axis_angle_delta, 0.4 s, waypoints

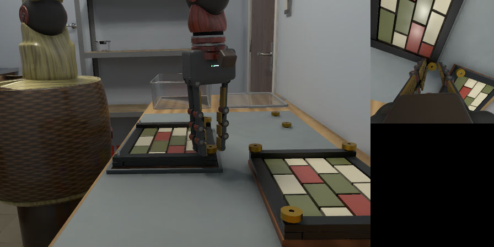R 362 -525 70, 1 -1 -100, 100 9 1, 33. Camera 140 -1132 268, 26 93 -24, 96 -28 -3

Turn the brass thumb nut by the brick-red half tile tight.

position: 0.0 -0.1 0.1; rotation: 0.00 0.01 1.00 12.5
